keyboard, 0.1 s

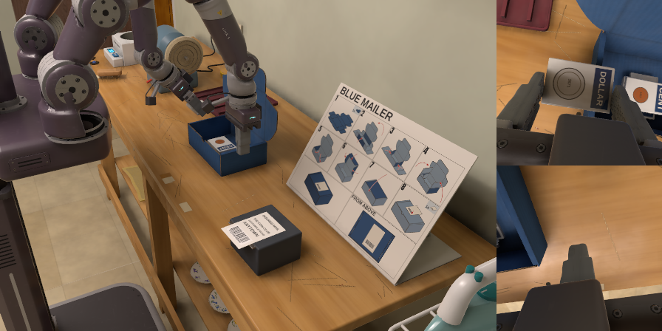R -11 609 1089, 1 100 0, 48 -1 -87, 0. L -155 611 1363, 51 79 33, 51 4 -86, 81. Base. Camera 724, 0 52 86, 100 0 0

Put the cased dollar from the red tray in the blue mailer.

L> d11 s18 k1 x8
